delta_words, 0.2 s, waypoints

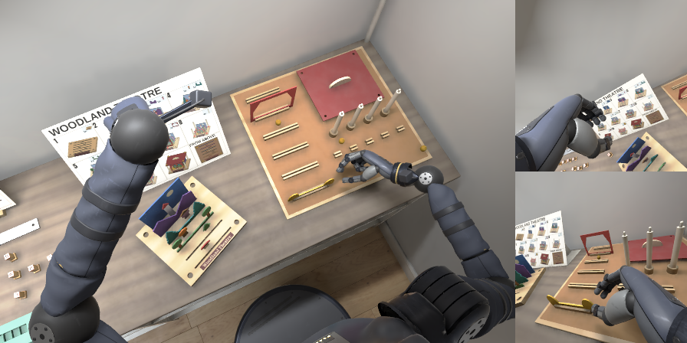R 249 1012 351, -75 62 -23, -33 -6 94, 17, tips 15 31 125, 24 62 126, 6 63 125, -10 40 66, -21 39 60. L -200 636 300, 0 100 0, 56 0 -83, 30, tips 15 -24 124, 21 -69 126, 4 -69 125, -12 -70 122, -27 -72 109. Base. Camera 1083, 0 94 33, 100 0 0

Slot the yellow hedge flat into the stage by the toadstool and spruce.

R left 22 down 18 near 8 close 1t500500500i500500500m500500500r500500499l500500499 L right 0 close 1t500500500i500500500m500500500r500500500l500500500 B500500500
